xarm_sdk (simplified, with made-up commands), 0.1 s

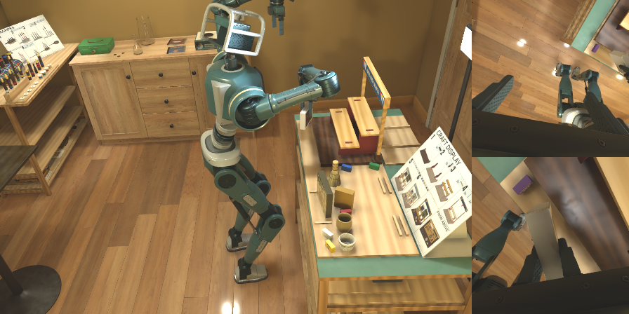R 367 2 970, 0 0 -100, 78 -62 0, 26. L 332 334 1273, 0 0 -100, 0 -100 0, 110. Base. Camera -252 -1645 2014, 12 80 -59, 97 -21 -9
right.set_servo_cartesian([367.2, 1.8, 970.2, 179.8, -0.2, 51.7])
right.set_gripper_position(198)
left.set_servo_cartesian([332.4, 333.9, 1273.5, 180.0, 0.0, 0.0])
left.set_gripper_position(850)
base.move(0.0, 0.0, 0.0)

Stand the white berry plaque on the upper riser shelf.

right.set_servo_cartesian([386.4, -0.9, 1001.2, 179.9, -0.5, 34.3])
right.set_gripper_position(138)
left.set_servo_cartesian([332.4, 334.1, 1273.4, 180.0, 0.0, 0.0])
base.move(0.2, 0.1, 0.0)
